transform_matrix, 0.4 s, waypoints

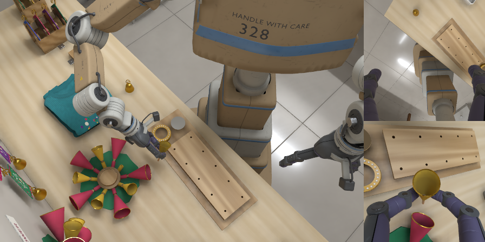R 282 -285 113, 11 56 -82, 82 41 39, 13, tips 0 -15 146, 0 15 146. L 399 91 426, 0 0 -100, 0 -100 0, 126, tips 0 75 146, 0 -74 147. Base. Camera 658 -201 1130, -43 -2 -90, -9 100 2
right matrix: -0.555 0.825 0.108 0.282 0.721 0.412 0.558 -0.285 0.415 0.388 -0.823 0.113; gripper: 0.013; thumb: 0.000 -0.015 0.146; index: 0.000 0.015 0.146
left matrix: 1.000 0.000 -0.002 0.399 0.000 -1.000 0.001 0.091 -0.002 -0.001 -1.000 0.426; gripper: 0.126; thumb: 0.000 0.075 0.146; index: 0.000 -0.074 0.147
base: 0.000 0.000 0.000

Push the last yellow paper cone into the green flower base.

right matrix: -0.670 0.740 0.056 0.283 0.721 0.631 0.286 -0.382 0.177 0.232 -0.956 0.085; gripper: 0.000; thumb: 0.000 -0.010 0.144; index: 0.000 0.010 0.144
left matrix: 1.000 0.000 -0.001 0.400 0.000 -1.000 0.001 0.091 -0.001 -0.001 -1.000 0.426
